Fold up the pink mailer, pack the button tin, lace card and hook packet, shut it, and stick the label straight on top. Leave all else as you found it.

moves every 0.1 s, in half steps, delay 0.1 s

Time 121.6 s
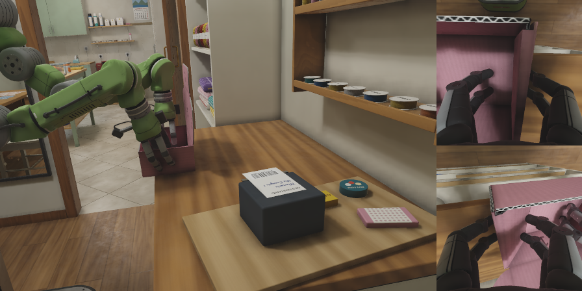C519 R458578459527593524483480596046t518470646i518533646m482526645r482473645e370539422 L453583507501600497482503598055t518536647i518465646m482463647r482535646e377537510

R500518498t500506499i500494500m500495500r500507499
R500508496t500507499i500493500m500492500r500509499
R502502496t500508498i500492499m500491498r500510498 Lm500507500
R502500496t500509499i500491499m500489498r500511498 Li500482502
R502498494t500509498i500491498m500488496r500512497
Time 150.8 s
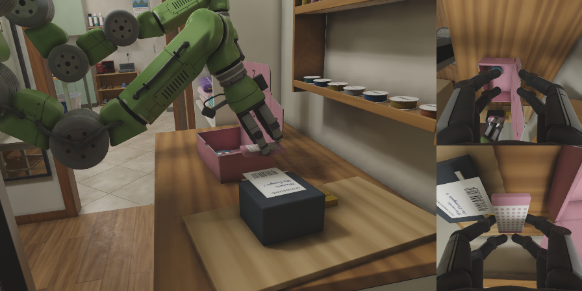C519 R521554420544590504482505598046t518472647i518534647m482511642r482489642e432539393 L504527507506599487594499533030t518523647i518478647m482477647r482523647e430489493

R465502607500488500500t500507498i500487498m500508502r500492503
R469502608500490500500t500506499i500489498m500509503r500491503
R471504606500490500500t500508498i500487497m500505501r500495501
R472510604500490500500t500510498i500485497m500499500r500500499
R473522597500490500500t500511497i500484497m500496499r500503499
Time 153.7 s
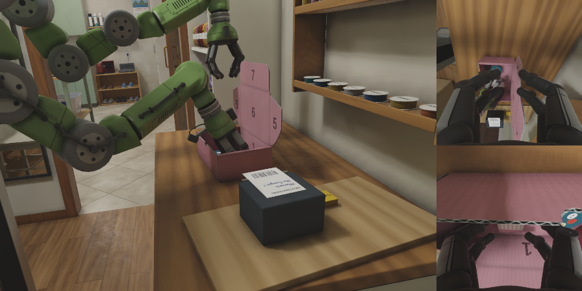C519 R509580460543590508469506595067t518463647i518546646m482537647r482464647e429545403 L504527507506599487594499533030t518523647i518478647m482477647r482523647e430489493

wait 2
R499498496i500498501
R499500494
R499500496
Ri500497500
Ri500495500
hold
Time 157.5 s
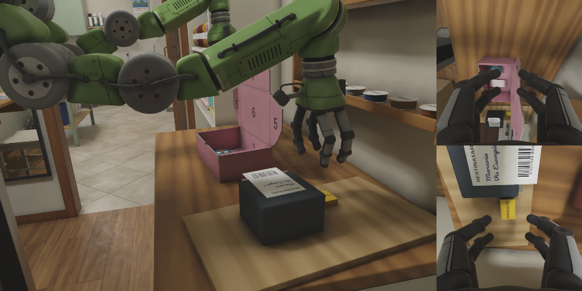C519 R547555400507600502469500595060t518462647i518538647m482537647r482462647e469515390 L504527507506599487594499533030t518523647i518478647m482477647r482523647e430490493

R498530500
R498564500
R498578500500502500500
R498572498
R497564497
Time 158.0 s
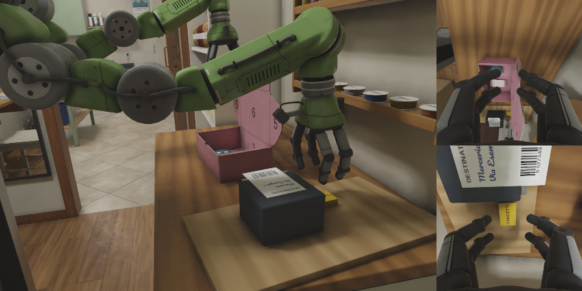C519 R547568400506600502470500595060t518462647i518538647m482537647r482462647e467522390 L504527507506599487594499533030t518523647i518478647m482477647r482523647e430490493

R496554499
R496540501
R498530502
R498516500
R498504500
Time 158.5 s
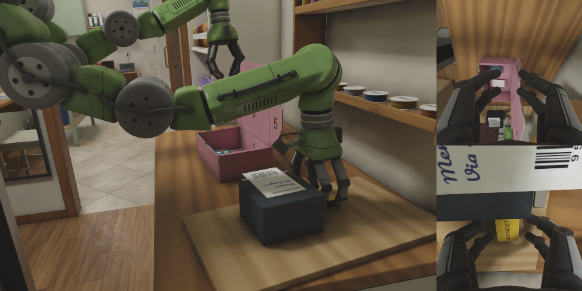C519 R547580400506600502470500595059t518462647i518538647m482537647r482462647e466526390 L504527507506599487594499533030t518523647i518478647m482477647r482523647e430490493

hold
Rt500503500i500497500m500497500r500503500
Rt500509500i500492500m500492500r500508500
Rt500512500i500488500m500488500r500512500
Rt500512500i500488500m500488500r500512500
Rt500513500i500488500m500488500r500512500
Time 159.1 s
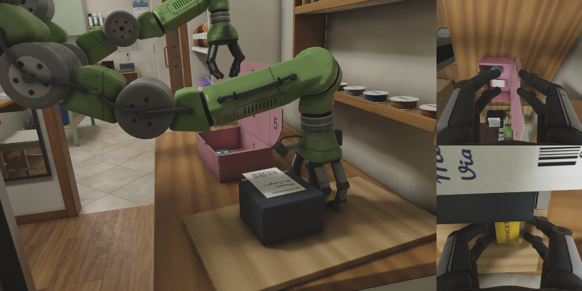C519 R547580400506600503470500595048t518469647i518534647m482531647r482469647e466526390 L504527507506599487594499533030t518523647i518478647m482477647r482523647e430490493

Rt500508500i500487500m500500499r500501500
Rt500505498i500494498m500493498r500506498
Rt500508496i500487495m500486495r500513495
Rt500512495i500482494m500480494r500519494
Rr500517495
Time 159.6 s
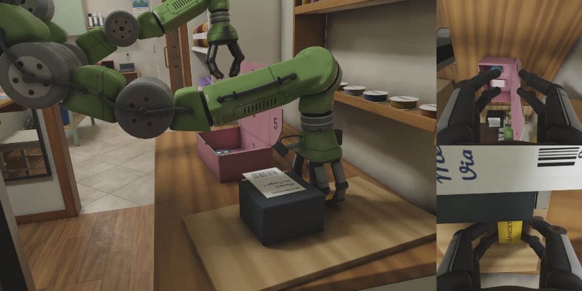C519 R547580400506600502470500595037t518475647i518528647m482527646r482474646e466526390 L504527507506599487594499533030t518523647i518478647m482477647r482523647e430490493

Ri500483495m500482495
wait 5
R497498497
hold
hold
hold
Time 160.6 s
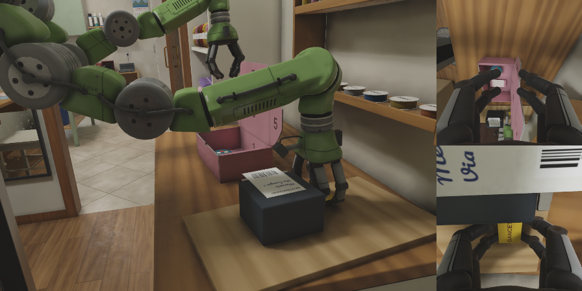C519 R547580400507600502470500595036t518475647i518527646m482526646r482474646e466526389 L504527507506599487594499533030t518523647i518478647m482477647r482523647e430490493

R498462500
R498424500
R498402500
R491402502
R470412514
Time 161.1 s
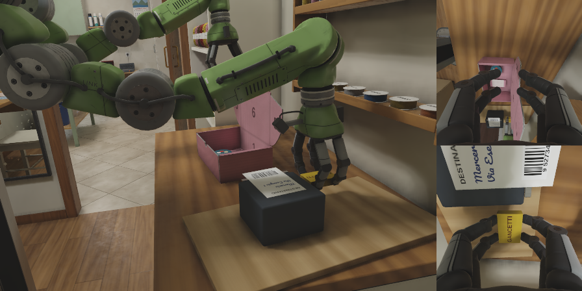C519 R546563400507600502470500595036t518475647i518527646m482526646r482474646e467520390 L504527507506599487594499533030t518523647i518478647m482477647r482523647e430490493

R445430527
R422460539
R408482550
R407496562
R417500572
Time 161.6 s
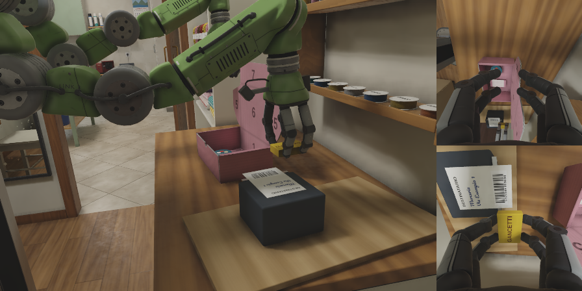C519 R530553408508600502470500595036t518475647i518527646m482526646r482474646e457520392 L504527507506599487594499533030t518523647i518478647m482477647r482523647e430490493

R431502584
R443504594
R452504600
R458504601
R462502602
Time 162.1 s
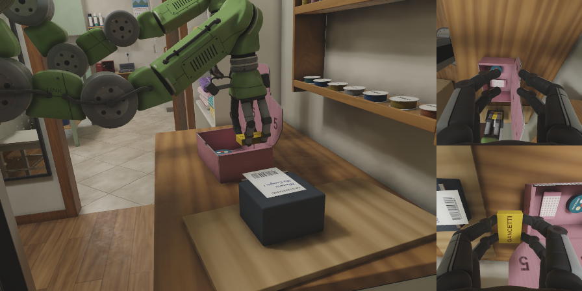C519 R514554434507600502470500595036t518475647i518527646m482526646r482474646e446523402 L504527507506599487594499533030t518523647i518478647m482477647r482523647e430490493

R462504602500498500500
R465508599
R466520593
R476544564
R487566532
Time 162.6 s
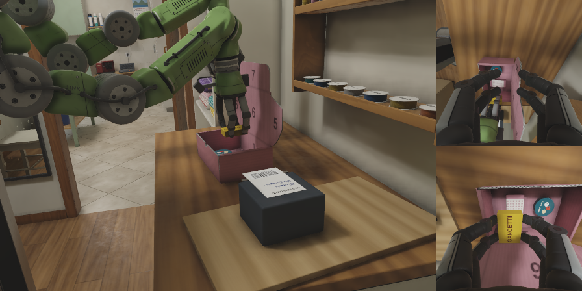C519 R506559458507600501469501595036t518475647i518527646m482526646r482474646e446527413 L504527507506599487594499533030t518523647i518478647m482477647r482523647e430490493

R494580507
R498580500
R498566498
R498544498t500509498i500488497m500487497r500513497
R498522498t500503499i500496499m500495499r500504499
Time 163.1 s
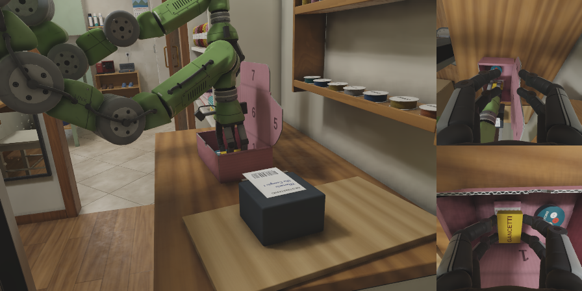C519 R505576460507600502469501595036t518475647i518527646m482526646r482474646e444536412 L504527507506599487594499533030t518523647i518478647m482477647r482523647e430490493

R498508498t500499500i500501500m500501500r500499500
Rt500499500i500501500m500501500r500499500
Rt500498500i500502500m500502500r500499500
Rt500498500i500502500m500502500r500498500
Rt500495500i500504500m500504500r500496500
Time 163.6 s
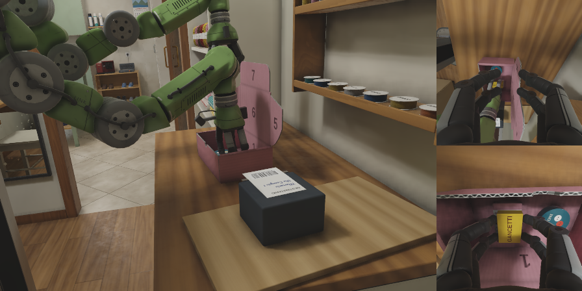C519 R505579460507600502469500595042t518472647i518530646m482529647r482472647e443537411 L504527507506599487594499533030t518523647i518478647m482477647r482523647e430490493

hold
Ri500501500m500502500
hold
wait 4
R498456498
R498414498
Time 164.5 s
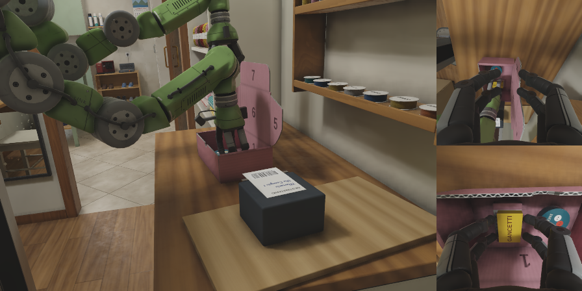C519 R505579460507600502469500595048t518468647i518532646m482532647r482468647e443537411 L504527507506599487594499533030t518523647i518478647m482477647r482523647e430490493

R498394498
R499398494500494500500t500502500i500498500m500498500r500501500
R506402481500474500500t500504499i500495499m500495499r500506499
R511414466502454500500t500503500i500498500m500498500r500502500
R514432454502442500500t500502500i500498500m500498500r500503500
